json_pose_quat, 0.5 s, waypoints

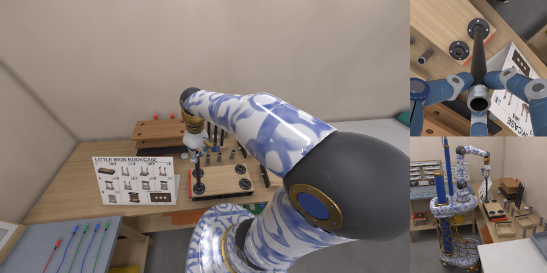R 356 143 1155, 0 0 -100, -23 97 0, 14, tips 0 -15 144, 13 7 144, -13 8 145. Base. Head -6 46. Camera 20 143 1609, 70 -7 -72, -10 -100 0
{"arm": {"position": [0.356, 0.143, 1.155], "rotation": [0.001, 0.115, -0.993, -0.001], "gripper": 0.014, "thumb": [0.000, -0.015, 0.144], "index": [0.013, 0.007, 0.144], "middle": [-0.013, 0.008, 0.145]}, "base": [0.000, 0.000, 0.000], "head": [-0.100, 0.797]}

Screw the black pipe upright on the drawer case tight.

{"arm": {"position": [0.356, 0.143, 1.157], "rotation": [0.002, -0.395, -0.919, 0.002], "gripper": 0.024, "thumb": [0.000, 0.012, 0.126], "index": [-0.021, -0.011, 0.115], "middle": [0.021, -0.012, 0.114]}}
